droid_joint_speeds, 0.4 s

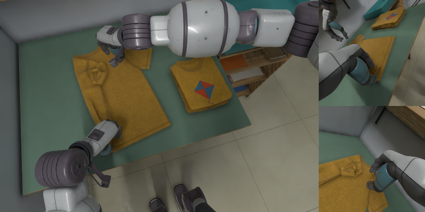R joints 68 35 -81 103 26 -58 53, 698 2 123, 14 1 -99, 90 41 13, 36, tips 21 30 153, 30 86 154, 6 86 154. L joints -6 14 -6 131 30 -79 -26, 400 128 45, 0 -1 -100, -73 68 -1, 28, tips 21 -34 153, 30 -82 154, 6 -82 154. Torso joints 553. Base. Camera 212 43 721, 34 -17 -93, -42 -91 2

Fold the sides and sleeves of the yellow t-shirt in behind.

[0.00, 0.00, 0.00, 0.00, 0.00, 0.00, 0.00, 0.70, 0.000, 0.000, 0.000, 0.000, 0.000, 0.000, 0.000, 0.000, 0.000, -0.03, -0.02, 0.00, -0.07, -0.01, 0.08, -0.06, 0.76, 0.000, 0.000, 0.000, 0.000, 0.000, 0.000, 0.000, 0.000, 0.000, 0.000, 0.000, 0.000, 0.000]
